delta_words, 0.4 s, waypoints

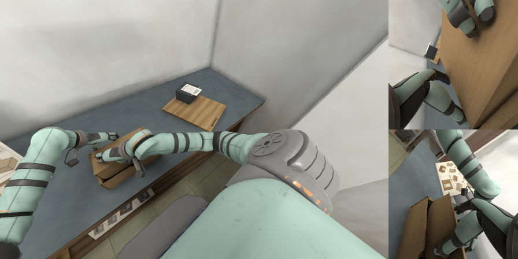R -269 480 208, -29 94 17, -95 -28 -11, 81, tips 14 -8 103, 17 90 104, 3 90 105. L -365 534 311, -17 97 20, -74 1 -67, 81, tips 13 11 103, 18 -87 105, 4 -89 105. Base. Camera 591, 5 79 62, 100 -7 0

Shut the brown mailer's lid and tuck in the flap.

R right 6 down 8 near 6 tipnear 3 cw 1 tipright 7 close 9t495503500i501499500m500500500 L right 0 close 1t500500499i500497499m500500500 B500499500
